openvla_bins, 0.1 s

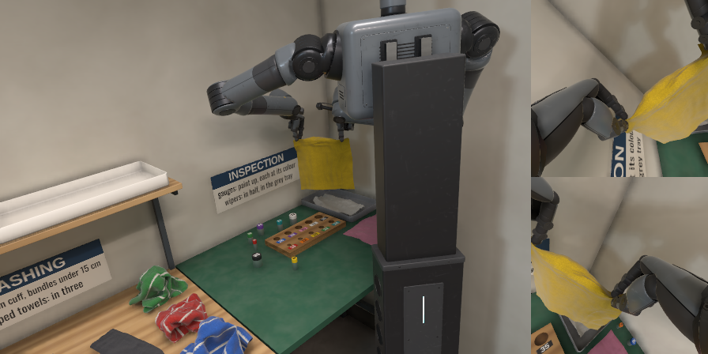R 310 -163 1532, 5 88 47, 38 -45 81, 0, tips 15 33 124, 23 46 124, 6 45 63, -14 43 56. L 140 -172 1625, 11 88 46, -48 45 -75, 0, tips 17 -33 123, 24 -48 124, 6 -45 63, -14 -43 57. Base. Camera 770, -13 -93 -34

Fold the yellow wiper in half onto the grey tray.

130 126 130 129 130 130 0 128 128 128 128 128 128 128 128 128 128 128 128 131 125 131 130 131 129 0 128 128 128 128 128 128 128 128 128 128 128 128 128 128 128
